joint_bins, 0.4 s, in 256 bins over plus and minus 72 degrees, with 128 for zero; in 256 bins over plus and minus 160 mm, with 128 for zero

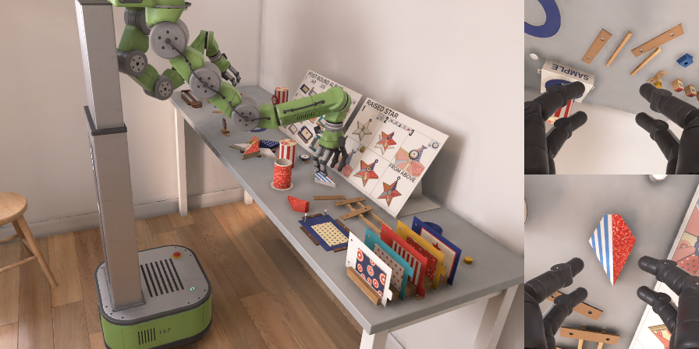R joints 20 40 -2 69 129 135 96, 591 -380 61, 0 0 -100, 97 24 0, 56, tips 18 -36 146, 18 36 146, -18 36 146, -18 -36 146. L joints 24 -28 61 94 143 113 56, 495 381 184, 52 23 -82, -45 89 -4, 56, tips 18 36 147, 18 -36 147, -18 -35 147, -18 36 147. Torso joints 718. Base. Camera -256 -1632 763, 38 81 -44, 91 -41 4

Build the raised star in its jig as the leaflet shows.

128 129 127 127 130 125 130 114 128 128 128 128 128 128 128 128 128 128 128 128 128 128 128 128 128 128 128 114 128 128 128 128 128 128 128 128 128 128 128 128 128 128 128 128
